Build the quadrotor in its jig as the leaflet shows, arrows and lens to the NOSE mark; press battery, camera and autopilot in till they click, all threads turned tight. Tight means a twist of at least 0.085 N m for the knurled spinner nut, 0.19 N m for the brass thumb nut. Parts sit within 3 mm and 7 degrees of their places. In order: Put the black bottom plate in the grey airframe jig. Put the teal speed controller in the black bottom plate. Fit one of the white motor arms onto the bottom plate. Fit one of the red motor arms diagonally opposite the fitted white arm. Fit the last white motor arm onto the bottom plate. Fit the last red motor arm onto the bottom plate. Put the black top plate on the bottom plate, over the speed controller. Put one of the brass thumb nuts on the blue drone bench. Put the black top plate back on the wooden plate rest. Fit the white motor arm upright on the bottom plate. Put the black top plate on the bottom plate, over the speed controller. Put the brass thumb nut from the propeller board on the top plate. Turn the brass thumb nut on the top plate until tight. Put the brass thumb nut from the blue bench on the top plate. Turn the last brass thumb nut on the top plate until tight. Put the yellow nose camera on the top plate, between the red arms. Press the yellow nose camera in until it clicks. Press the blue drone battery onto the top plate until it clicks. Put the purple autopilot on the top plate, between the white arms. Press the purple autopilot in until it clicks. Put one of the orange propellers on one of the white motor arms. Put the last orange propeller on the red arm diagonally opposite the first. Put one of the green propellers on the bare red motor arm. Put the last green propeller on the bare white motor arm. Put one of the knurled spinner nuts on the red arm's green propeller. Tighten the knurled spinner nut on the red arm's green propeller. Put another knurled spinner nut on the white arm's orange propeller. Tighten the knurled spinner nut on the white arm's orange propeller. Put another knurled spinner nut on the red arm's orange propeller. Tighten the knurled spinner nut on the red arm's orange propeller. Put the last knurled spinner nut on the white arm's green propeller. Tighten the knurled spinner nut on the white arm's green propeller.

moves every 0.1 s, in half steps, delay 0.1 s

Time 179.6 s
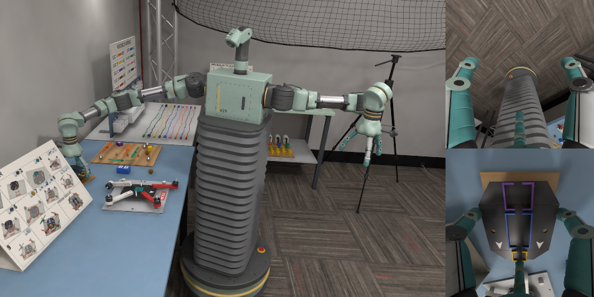C524 R340691587500600500578500563131t500425647i563535647m437536647e388615636 L647624537500600500480500402142t500582647i571459647m429459647e669590599

hold
hold
hold
Ri491493502m507494502
hold
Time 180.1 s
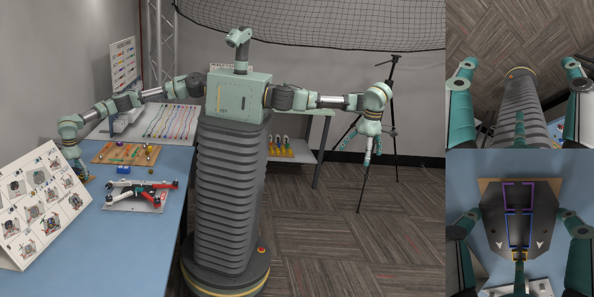C524 R339692587499600499578501563131t500425647i563536647m437535647e388616635 L648625537500600500480500402142t500582647i571459647m429459647e669590600

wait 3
Rt501510502
R502496502
hold
hold
R502498502
hold
Rt501510502m508496501
R502498502
R502502502
R502506502
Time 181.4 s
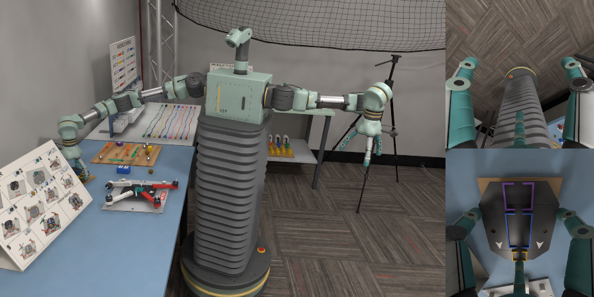C524 R339692587499600499578501563131t500425647i563536647m437536647e388616636 L648625537500600500480500402142t500582647i571459647m429459647e669590600

R502508500
R502506500
R502506500
hold
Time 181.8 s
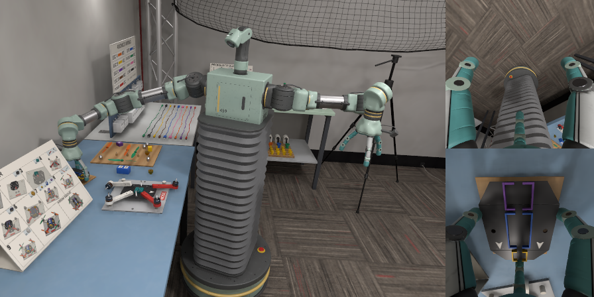C524 R339694587499600499578501563131t500425647i563536647m437536647e388617635 L648625537500600500480500402142t500582647i571459647m429459647e669590600

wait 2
Rt501507502i493495502m505496502
Rt500502501i498498501m502499501
R500498502t500499500i501500500m499500500
Rt500498500i502501500m498501500
Rt500497500i503502500m497502500
Rt500496500i503502500m497502500
Rt500495500i505503500m495503500
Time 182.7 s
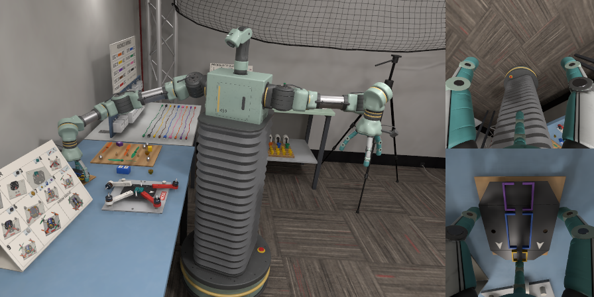C524 R339694587499600499578501563142t500419647i569539647m432539647e389617635 L648625537500600500480500402142t500582647i571459647m429459647e669590600

Rt500497500m496503500
R502498502i502502500
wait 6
R500492502
R500486502
R500480502
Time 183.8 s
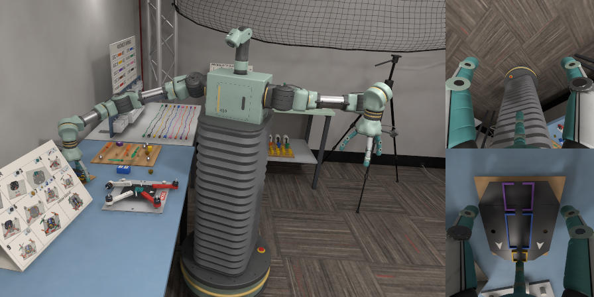C524 R339694587499600499578501563142t500418647i571541647m429541647e389617635 L648625537500600500480500402142t500582647i571459647m429459647e669590599

R502478502
R502474502
R502470502t500505500i496498500m504498500
R502466502t500512500i490494500m510494500
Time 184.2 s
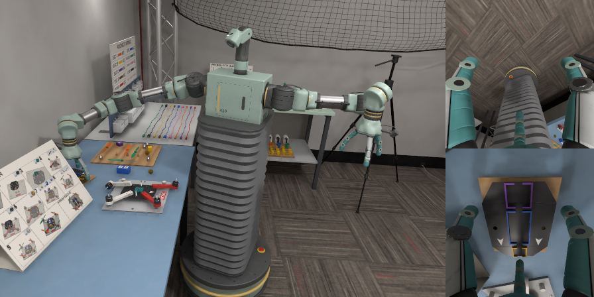C524 R339691587499600499578501563142t500419647i570540647m430540647e388615636 L648625537500600500480500402142t500582647i571459647m429459647e669590600

R502464502500502498500t500512500i490494500m510494500
R504466500502502498500t500510500i491495500m509495500
R508470498t500506500i491495500m509495500
R516474494504504498500t500505500i491495500m509494500
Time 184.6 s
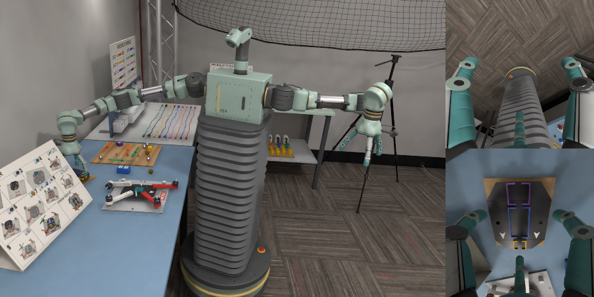C524 R340686587500600500578500562117t500433647i557533647m443533647e387613637 L648625537500600500480500402142t500582647i571459647m429459647e669590600

R524476492506506496500t500505500i491495500m509494500
R532476486510508494500t500506500i491495500m510495500
R538478484512510492500t500507500i491495500m510495500
R546482481514512492500t500508500i490495500m510495500
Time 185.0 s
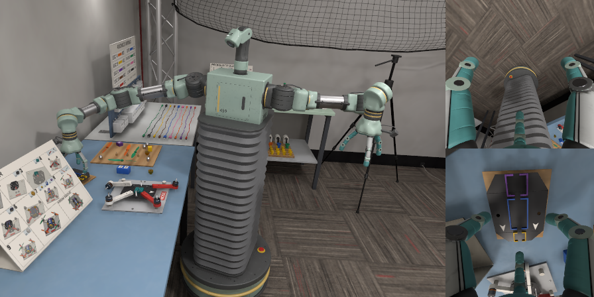C524 R344682585502600504581496559095t500440647i546527647m454527647e387611636 L648625537500600500480500402142t500582647i571459647m429459647e669590599

R552484477516514490500t500508500i490494500m510494500
R558486475518516490500t500508500i490494500m510494500
R560488473520516490500t500508500i490494500m511494500
R560490473520516490500t500509500i490494500m509494500
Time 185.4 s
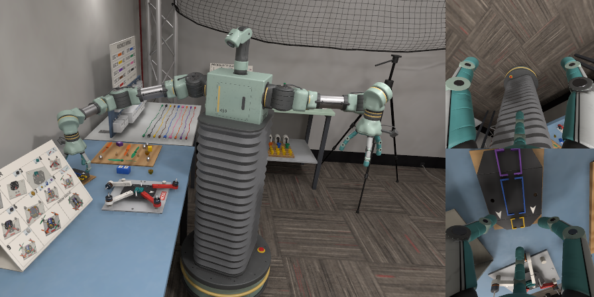C524 R352680581508599512585487551070t500450647i535520647m466520647e387610631 L648625537500600500480500402142t500582647i571459647m429459647e669590599

R562494471520516490500t500511500i495497500m505497500
R562496473520516490500t500512500i496497500m503498500
R562500473520516490500t500506499i498499499m502499499
R562500473522516492500t500503499i493496498m507496498
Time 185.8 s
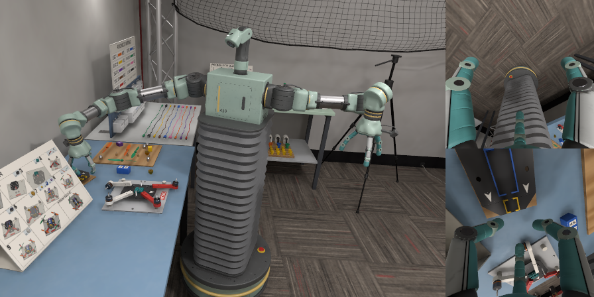C524 R362680577514596522588477542052t500463647i528516647m472516647e389611624 L648625537500600500480500402142t500582647i571459647m429459647e669590600

R562502473522516492500t500504500i499500500m501500500
R562504473522516492500t500503499i497499499m502499499
R560508475520516494500t500507498i494497498m505497498
R556510477520514494500t500501500i501500500m499500500
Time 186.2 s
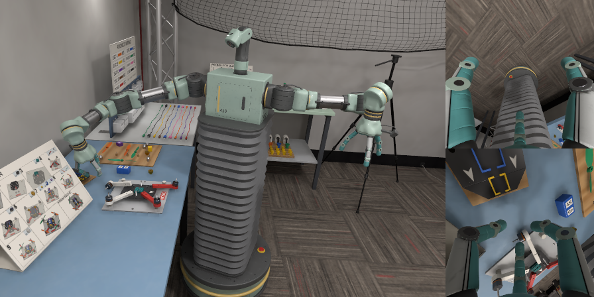C524 R371681573520593532590469531043t500467646i524514645m476514645e392612615 L648625537500600500480500402142t500582647i571459647m429459647e669590600

R552512479518512494500t500503500i498498500m502498500
R544512481516510494500t500500502i505503502m495503502
R538514484514510496500t500500501
R530516488510508498500m497502501
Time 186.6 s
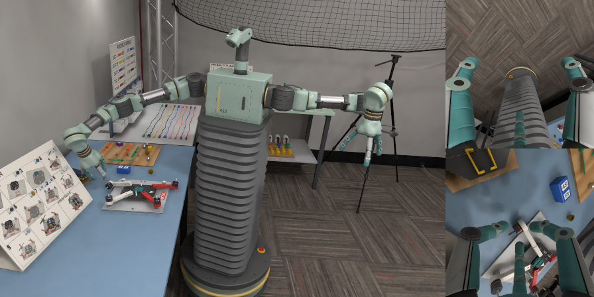C524 R379683569525589539591464523045t500469647i526515647m474515646e395614608 L648625537500600500480500402142t500582647i571459647m429459647e669590600

R522516492508506498500
R514514496
R508510500
hold
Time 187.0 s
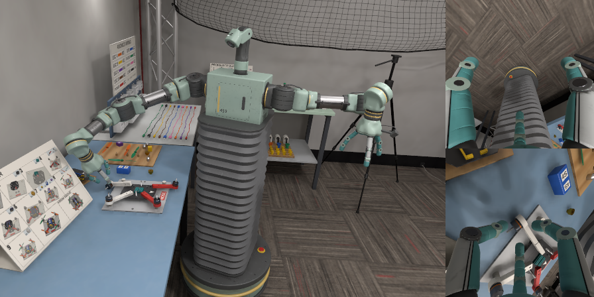C524 R382685568527587541591463519047t500469647i527516647m473515647e397615604 L648625537500600500480500402142t500582647i571459647m429459647e669590600

hold
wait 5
R500500504
hold
hold
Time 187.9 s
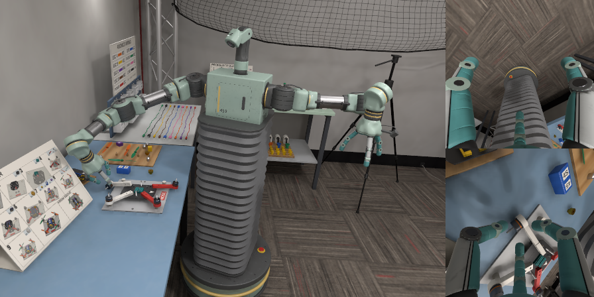C524 R382686568527587541591463519047t500469647i527516647m473515647e397616604 L648625537500600500480500402142t500582647i571459647m429459647e669590600

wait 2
R502504506504500502500
R506512508506498502500
R508522512506498502500
R510526516
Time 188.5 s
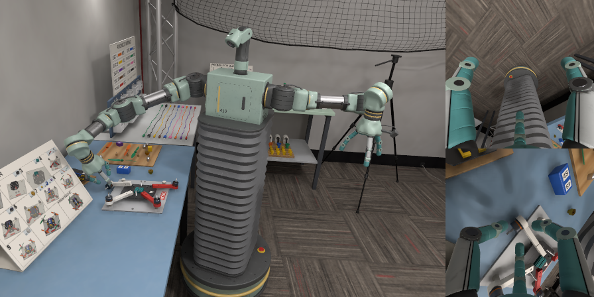C524 R382687569526586543591463518047t500469647i527516647m473515647e398617604 L648625537500600500480500402142t500582647i571459647m429459647e669590600

R510528518
R508524516
R506520514
R506514510500500500500
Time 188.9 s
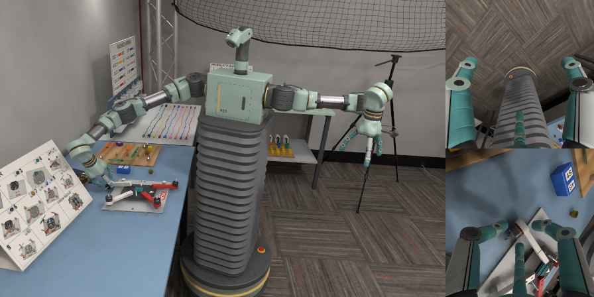C524 R384692571526586544591463519047t500469647i527516647m473515647e398619606 L648625537500600500480500402142t500582647i571459647m429459647e669590600

hold
hold
hold
R500498504t500505500i496497500m504498500
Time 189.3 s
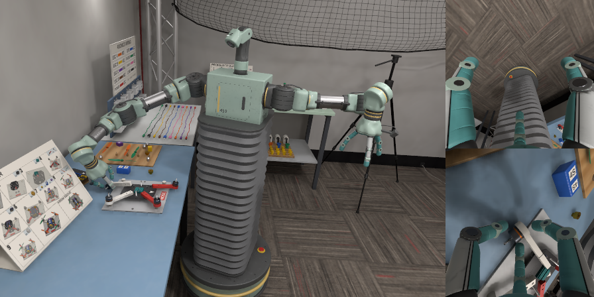C524 R384693572526586544591463518047t500469647i527516647m473515647e398620606 L648625537500600500480500402142t500582647i571459647m429459647e669590600

Rt500506500i495497500
Rt500506500i495497500m505497500
Rt500506500i495497500m505497500
Rt500506500i495497500m505497500
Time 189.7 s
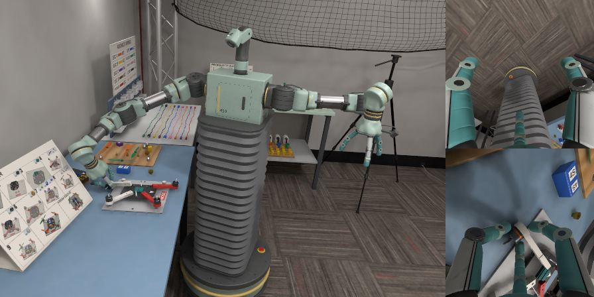C524 R384693572526586544591463518034t500476647i522513647m478513647e398620606 L648625537500600500480500402142t500582647i571459647m429459647e669590600

Rt500506500i495497500m505497500
Rt500502499i497498499m503498499
Rt500506497i492495496m508495496
Rt500509495i488493493m512493493
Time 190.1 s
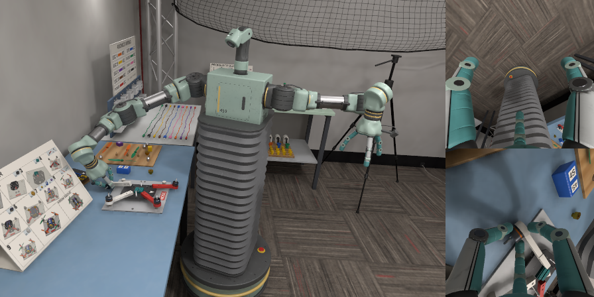C524 R384693572526586544591463518030t500478647i520511647m480512647e398620606 L648625537500600500480500402142t500582647i571459647m429459647e669590600

Rt500511495i487493493m513492493
Ri490495496m511492495
hold
Rm509492495
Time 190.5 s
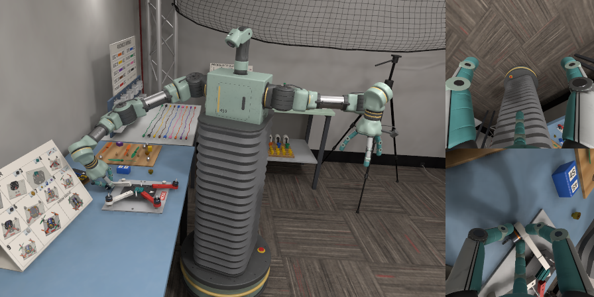C524 R384693572526586544591463518025t500479646i517510645m482512646e398620606 L648625537500600500480500402142t500582647i571459647m429459647e669590600

Rm509491495
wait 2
R500496502
R500492502
R500488502
R500484502
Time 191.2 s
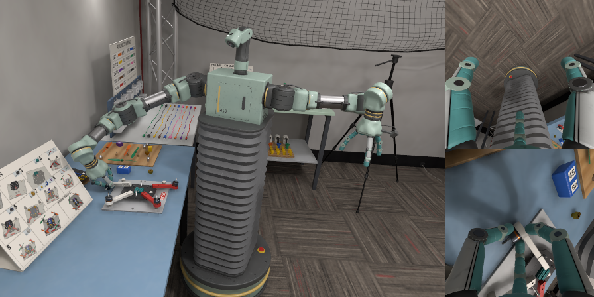C524 R384693572526586544591463518024t500480646i516509645m482511646e398620606 L648625537500600500480500402142t500582647i571459647m429459647e669590600

R500482504t500507497i495497498m510491495
R500482504t500505498i499499499m508492495
R500482504t500504498i501500500m506493496
R500486502
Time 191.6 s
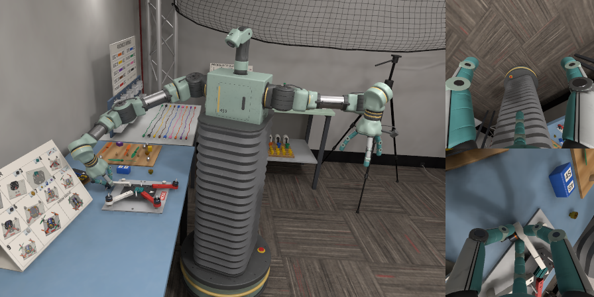C524 R384690572525586544591464518021t500481645i514508644m482510646e397618607 L648625537500600500480500402142t500582647i571459647m429459647e669590600

hold
hold
Rt500505499i496497498m507494497
R502498502t500500501i497498499m502502501
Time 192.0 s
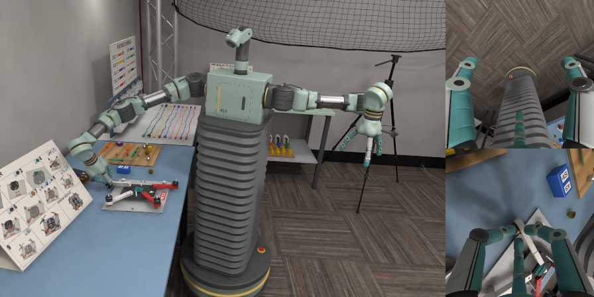C524 R384689572526586544591463518016t500484644i515508644m486505643e397618607 L648625537500600500480500402142t500582647i571459647m429459647e669590600

Rt500496503i502501502m497505504
Rt500499503i501501503m499503504
Rt500501502
Rt500504501i498499501m503499501
